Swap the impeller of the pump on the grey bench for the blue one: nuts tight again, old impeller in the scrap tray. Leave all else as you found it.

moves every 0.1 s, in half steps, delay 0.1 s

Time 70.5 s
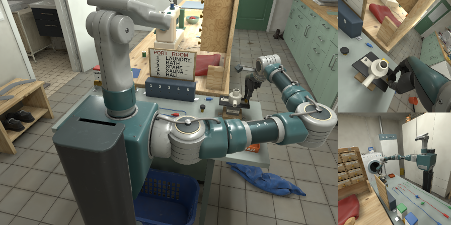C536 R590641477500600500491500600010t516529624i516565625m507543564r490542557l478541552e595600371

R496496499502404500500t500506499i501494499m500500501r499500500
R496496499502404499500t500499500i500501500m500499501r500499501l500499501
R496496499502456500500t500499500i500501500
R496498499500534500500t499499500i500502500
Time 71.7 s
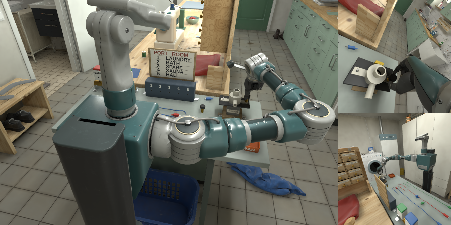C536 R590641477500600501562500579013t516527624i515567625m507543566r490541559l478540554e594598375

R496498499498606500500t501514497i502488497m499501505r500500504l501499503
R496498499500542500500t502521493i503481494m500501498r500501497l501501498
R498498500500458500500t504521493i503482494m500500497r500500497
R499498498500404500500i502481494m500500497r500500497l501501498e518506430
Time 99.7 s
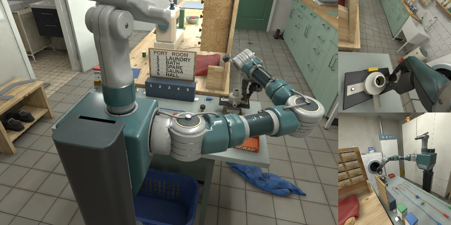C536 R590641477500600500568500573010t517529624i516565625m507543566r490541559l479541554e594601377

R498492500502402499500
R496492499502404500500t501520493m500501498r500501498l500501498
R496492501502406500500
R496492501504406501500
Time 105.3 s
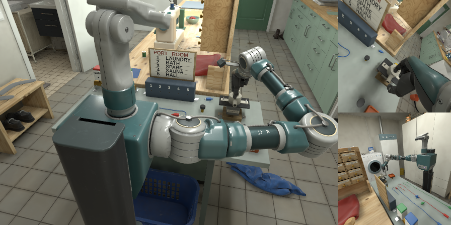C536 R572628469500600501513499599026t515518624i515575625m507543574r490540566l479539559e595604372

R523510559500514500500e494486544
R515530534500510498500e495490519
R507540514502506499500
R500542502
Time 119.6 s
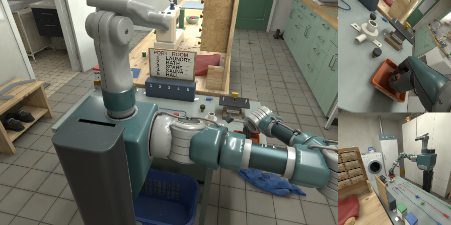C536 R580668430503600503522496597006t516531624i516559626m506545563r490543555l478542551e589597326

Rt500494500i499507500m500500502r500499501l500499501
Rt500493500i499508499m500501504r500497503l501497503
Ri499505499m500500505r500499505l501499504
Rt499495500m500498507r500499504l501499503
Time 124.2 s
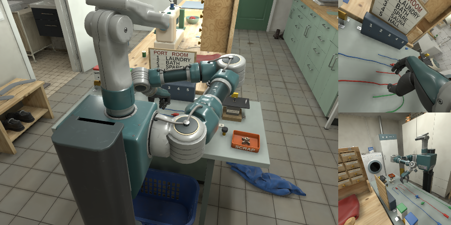C536 R483650462501600501563498578038t515520624i524574626m506573625r490540566l479539560e543584435

R393512534501514502500e386500537
R396516533500514502500
R396518533500514502500e399554528
R407522527500512502500e407568521
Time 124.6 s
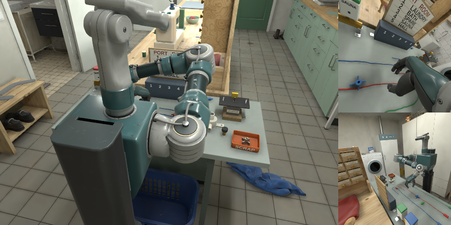C536 R461653469501600501570499571038t515520624i524574626m506573625r490540566l479539560e520588442

R423524521500510500500e425556511
R447522516502508500500
R465520510502506500500
R485514505
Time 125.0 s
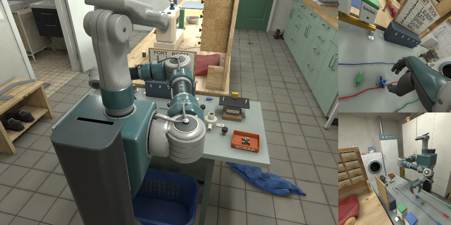C536 R447657474501600501575499566038t515520624i524574626m506573625r490540566l479539560e509595443

hold
R500500498
hold
hold
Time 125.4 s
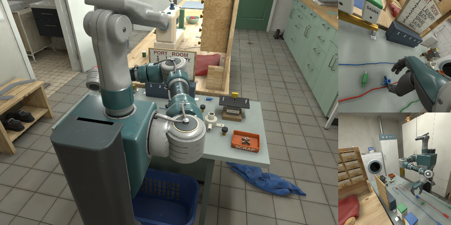C536 R445659474500600501576499565038t515520624i524574626m506573625r490540566l479539560e506597443

hold
hold
R501500496
hold
R500500498
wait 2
R499514498500498500500e504522501
R499526496500496500500e505542503
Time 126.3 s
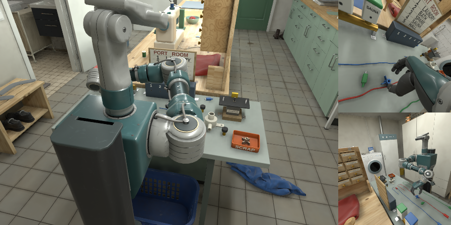C536 R445659474500600501576499565038t515520624i524574626m506573625r490540566l479539560e506598443

R499532496
R499528498e504536499
R499528498e502538499
R500524498e502532499
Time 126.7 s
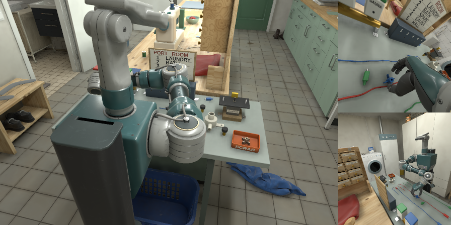C536 R445665474500600501574499567038t515520624i524574626m506573625r490540566l479539560e507606443

R502514499e504518499
R500504500
hold
Rt500503500i500496500m500498500
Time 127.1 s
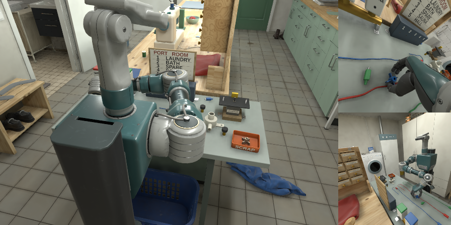C536 R445668474500600501575499567038t515520624i524574626m506573625r490540566l479539560e507609443

Rt500505500i500494500m500495500
Rt500505500i500494500
Rt500504500i500494500m500495500
Rt500504500i500494500m500495500
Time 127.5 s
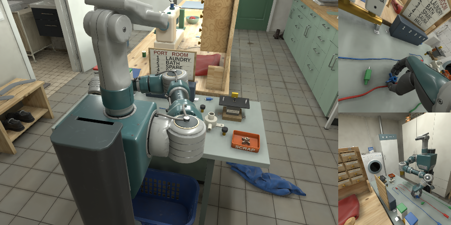C536 R445668474500600501575499567028t515525624i524568626m506568625r490540566l479539560e507609443

Rt500504500i500494500m500495500
Rt500504500i500494500m500495500
Rt500504500i500494500m500495500
Rt500501500i500498500m501500500
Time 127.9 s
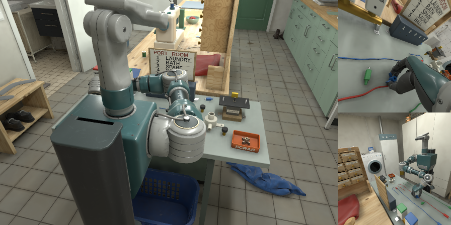C536 R445668474500600501575499567020t515528624i524562626m506563625r490540566l479539560e507609443

Rt500507498i499497498m500498498r500500499l500500499
Rt501513496i499495497m500496497r500500497l500500497
Rt502515495i499493497m499494497l501500497
Rt501513496r500500497
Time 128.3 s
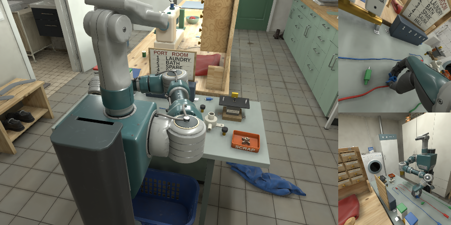C536 R445668474500600501575499567016t515530624i523560625m506562624r490540564l479539558e507609443

Ri499493498m500494498r500500497l501501497
Rm500494498r500500497
Rr500500497l500500498
Rt501513497r500500497l500500498
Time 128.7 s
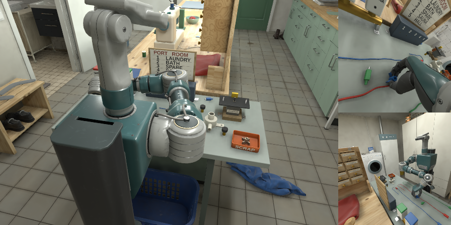C536 R445668474500600501575499567015t515530624i523560625m507562624r490540561l479540555e507609443

R501496496
R507480497
R517462498500502500500r500501498l500501498
R543450500500504500500
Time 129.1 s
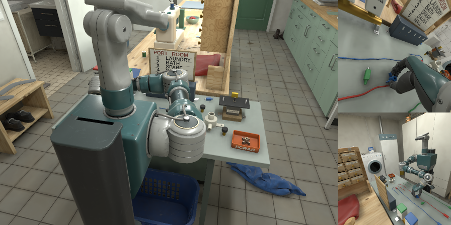C536 R446666474500600501575499567015t515530624i523559625m507562625r490540559l479540553e509607443

R572448501500506500500
R594452504500508500500r499501499l500501499
R600458503500508500500
R604464502500508500500
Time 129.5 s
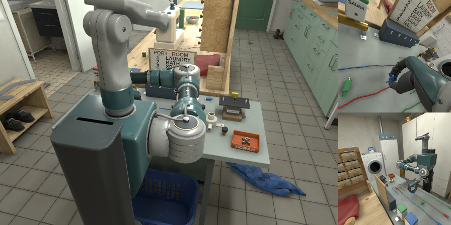C536 R461656475500600501578499563015t515530624i523559625m507562625r490541557l478541551e525602442

R604466502500508500500r500502499e582368468
R606470502500508500500e574344458
R608464503500510500500e577394452
R607474501498508500500e586470457
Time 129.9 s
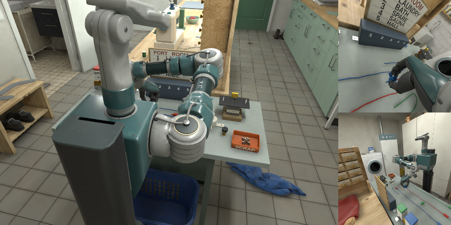C536 R483649476500600501581499559015t515530624i523559625m507562625r490543556l478542551e542581435

R608476505500508500500e585488454
R608478505500508500500e582490449
R606478502500508500500e578496447
R604478502500508498500e573496445
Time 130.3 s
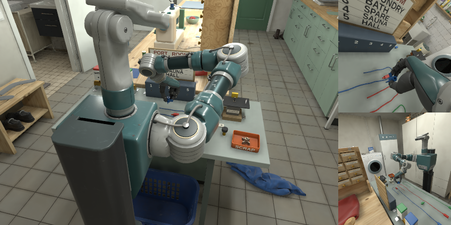C536 R506645477499600501584500554015t515530624i523559625m507562625r490543556l478542551e559579424

R606480502500508498500e567498444
R606480502500508498500e563500441
R608482503500508500500e557502440
R608484503500508500500
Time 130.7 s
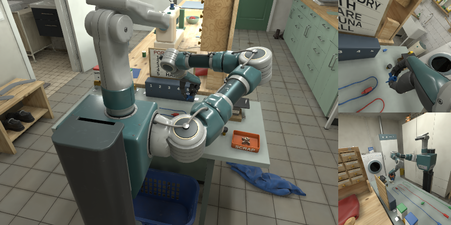C536 R528641478500600501587500549015t515530624i523559625m507562625r490543556l478542551e572579412

R608484505500508500500
R606486502500508498500
R606488502500508498500e537508449
R606490502500508498500
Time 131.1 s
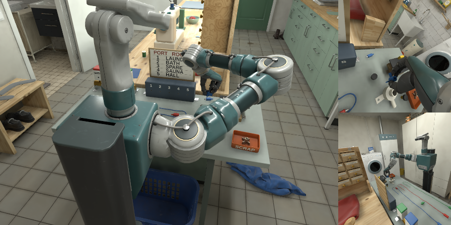C536 R551638479500600501590500544015t515530624i523559625m507562625r490543556l478542551e581581401

R604494502500508500500t502513496i500495499m499494498
R592500501500506500500
R574504501502506500500
R549510501502504499500
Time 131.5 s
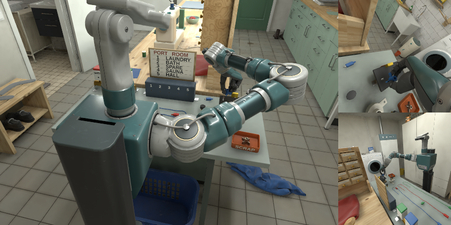C536 R570637479499600500592500540015t516531624i524560626m507562625r490543556l478542551e585583395

R531512501500504498500
R512508501
hold
hold
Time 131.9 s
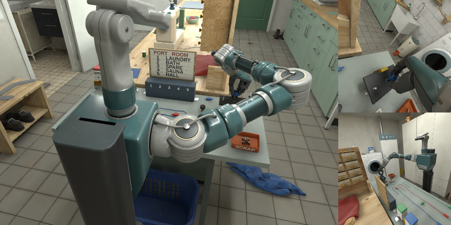C536 R578640480500600501593500538015t516531624i524560626m507562625r490543556l478542551e587585393

hold
Rt499512496
hold
R496498499
hold
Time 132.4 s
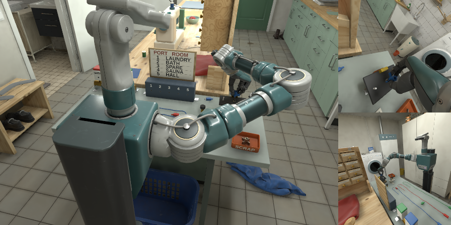C536 R578639480500600501593500538015t516531624i524560626m507562625r490543556l478542551e587585393

hold
hold
R498502500495500495500
R500506500492500490500
R500510502492500490500
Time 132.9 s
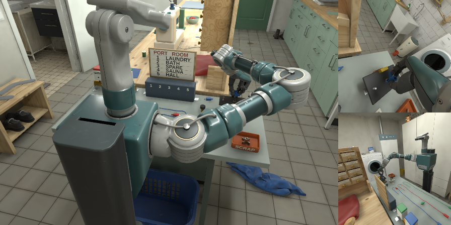C536 R578640480502600499593499538015t515531624i524560626m507562625r490543556l478542551e586585393

R500510500494500492500
R498508500
R497508497
R497508497
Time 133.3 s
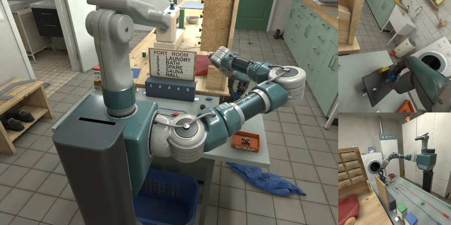C536 R578642480507600495592496538015t515531624i524559626m507562625r490543556l478542551e585585396

R497510497
R498508500
R498506500498500500500
hold
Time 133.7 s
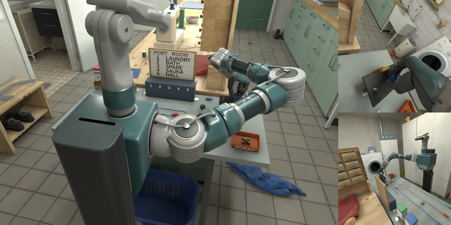C536 R578643480507600495592496538015t515531624i523559626m507562625r490543556l478542551e585585397

hold
R497510497t501516495i499493497m499491496
R495516497t502526490i498488495m499486494r500500501l500500501
R497522497t503531487i498485494m499484493
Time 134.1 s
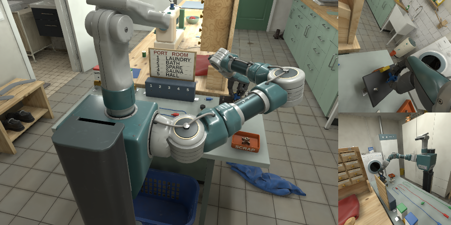C536 R578644480507600495592496538014t515531623i523559625m507562625r490543556l478542551e585586397

R497524497m498484492
R497526497m498483492r500500499
R497524497
R497520497
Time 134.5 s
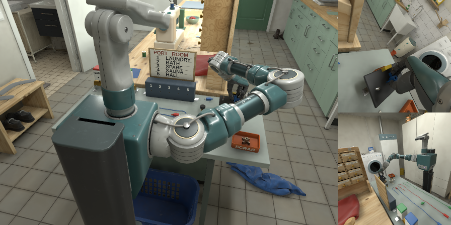C536 R578647480507600495592496538014t515532623i523559625m507562625r490543556l478542551e585587397

hold
hold
R497518497500500500500
R495522497502500499500
R495526497503500497500
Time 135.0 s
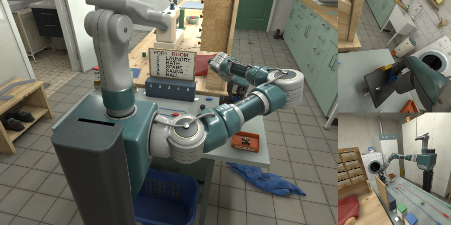C536 R578647480507600496592495538013t515532623i523559625m507562624r490543556l478542551e585588397

R497530497503498497500t504531486i497483493m499485493l501500499
R497530497
R497526497
R499514498
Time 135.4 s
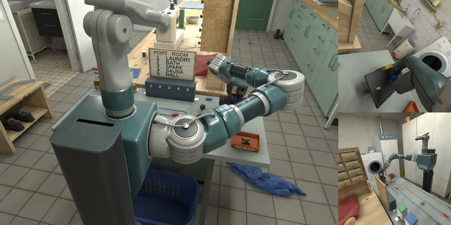C536 R578648480509600499592492538012t515533623i522559625m508561624r490543556l478542551e585588397

R499500498
R499498498
hold
hold
